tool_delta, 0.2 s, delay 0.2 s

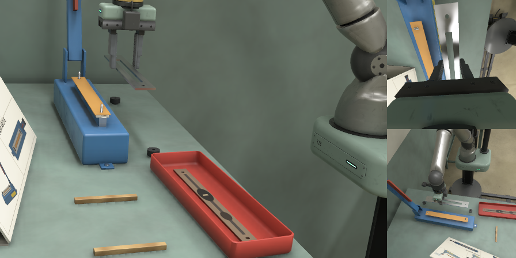R -120 281 1278, 0 100 0, 94 0 34, 39. Camera 422, 3 31 95, 100 -9 0

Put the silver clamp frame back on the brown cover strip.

R489426511501500500490
